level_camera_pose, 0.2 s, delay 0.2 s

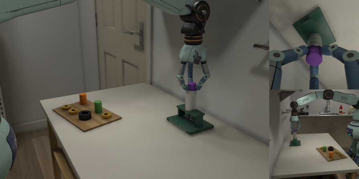R 200 300 906, 3 100 1, -84 2 54, 29, tips 0 -22 146, 19 11 146, -20 12 146. Base. Camera 454, 0 33 95, 100 1 0
R550575477503600501416502554029t500500500i500500500m500500500 B500500500

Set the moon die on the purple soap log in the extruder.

R544572478503600502415502553050t500489500i509505500m491505500
